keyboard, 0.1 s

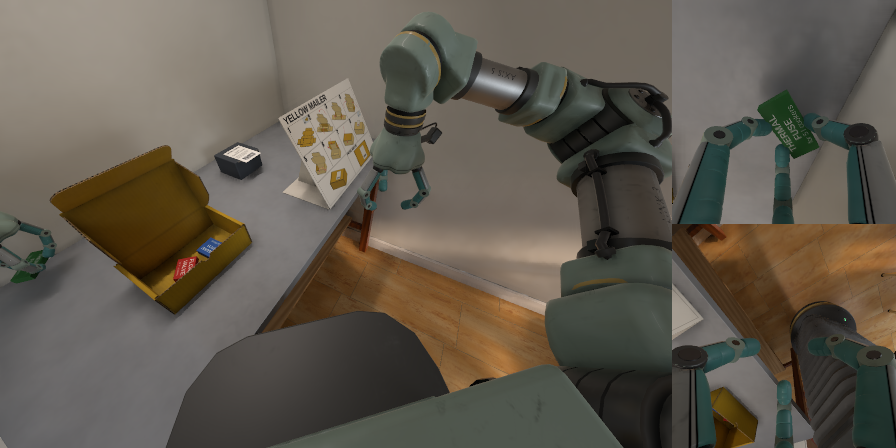R 106 305 355, 0 100 0, 5 0 -100, 59, tips 0 -37 139, 33 19 139, -32 19 139. L -694 438 291, -1 100 1, -95 -1 -31, 36, tips 0 33 147, 19 -13 144, -18 -13 144. Base. Camera 504, 0 73 68, 100 0 0

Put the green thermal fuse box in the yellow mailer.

L> d12 r3 s8 k1 e2 x15
